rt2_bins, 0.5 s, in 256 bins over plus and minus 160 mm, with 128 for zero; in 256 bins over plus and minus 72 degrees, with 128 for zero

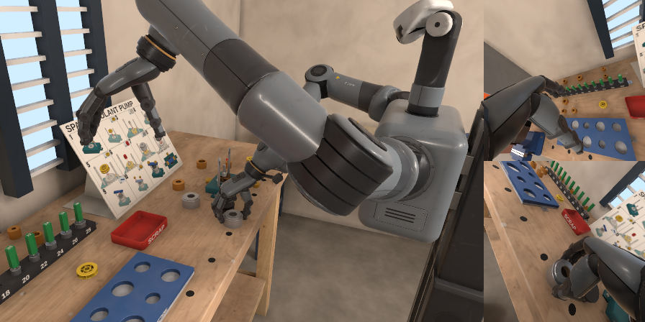R 465 77 24, 0 1 -100, 79 61 0, 50, tips 17 12 124, 27 80 125, 6 78 125, -13 42 57. L 514 416 373, 0 0 -100, -79 -61 0, 96, tips 17 13 122, 29 -106 123, 6 -107 125, -18 -107 121. Base. Camera 73 859 588, 39 -83 -41, -89 -45 5

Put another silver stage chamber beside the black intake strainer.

0 128 128 132 128 128 128 115 127 112 130 129 136 129 128 137 130 128 128 128 128 128 128 128 128 128 0 128 128 128 128 128 128 128 128 128 128 128 128 128 128 128
